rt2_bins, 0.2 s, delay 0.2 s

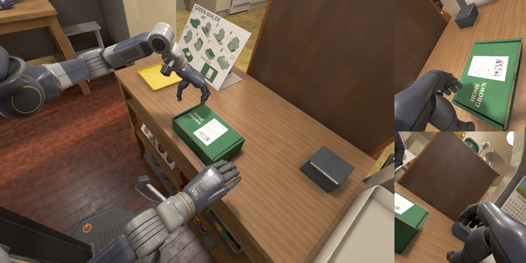R 489 -127 1001, 69 14 -71, 69 14 71, 61, tips 15 9 125, 21 84 125, 4 84 125, -12 85 121, -28 87 109. L 555 187 1008, -6 3 -100, -87 49 7, 71, tips 15 -4 124, 21 -89 125, 4 -89 125, -12 -90 122, -27 -90 109. Base. Camera 296 -289 1485, 34 53 -77, 89 -46 7

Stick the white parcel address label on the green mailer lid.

0 128 128 128 128 128 128 94 128 128 128 128 128 128 128 128 128 128 128 128 128 128 128 138 98 119 128 129 148 67 128 128 128 128 128 128 128 128 128 128 128 128 128 128 128 128 128 128
